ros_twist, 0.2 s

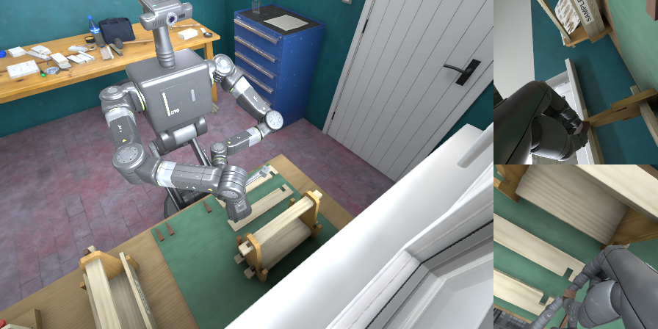R 532 -42 170, -69 17 -71, 72 -1 -70, 1, tips 15 33 124, 16 55 126, 6 44 67, -10 40 59, -21 39 54. L 497 -47 149, 99 13 -11, -15 97 -18, 0, tips 15 -36 124, 16 -57 126, 7 -45 63, -10 -42 56, -22 -42 51. Base. Camera 908 -284 880, -52 39 -75, 59 81 1

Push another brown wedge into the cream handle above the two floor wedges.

right_twist: {linear: {x: 0.000, y: 0.000, z: 0.000}, angular: {x: 0.00, y: 0.00, z: 0.00}}
right_gripper: {position: 0.000}
right_thumb: {thumb_x: 0.000, thumb_y: 0.000, thumb_z: 0.000}
right_index: {index_x: 0.000, index_y: 0.000, index_z: 0.000}
right_middle: {middle_x: 0.000, middle_y: 0.000, middle_z: -0.007}
right_ring: {ring_x: 0.001, ring_y: 0.004, ring_z: -0.005}
right_little: {little_x: -0.002, little_y: 0.004, little_z: -0.005}
left_twist: {linear: {x: 0.000, y: 0.000, z: 0.000}, angular: {x: 0.00, y: 0.00, z: 0.00}}
left_gripper: {position: 0.003}
left_thumb: {thumb_x: -0.002, thumb_y: 0.018, thumb_z: 0.003}
left_index: {index_x: -0.001, index_y: -0.016, index_z: 0.003}
left_middle: {middle_x: 0.000, middle_y: 0.000, middle_z: 0.000}
left_ring: {ring_x: 0.000, ring_y: 0.000, ring_z: 0.000}
left_little: {little_x: 0.000, little_y: 0.000, little_z: 0.000}
cmd_vel: {linear: {x: 0.000, y: 0.000}, angular: {z: 0.00}}
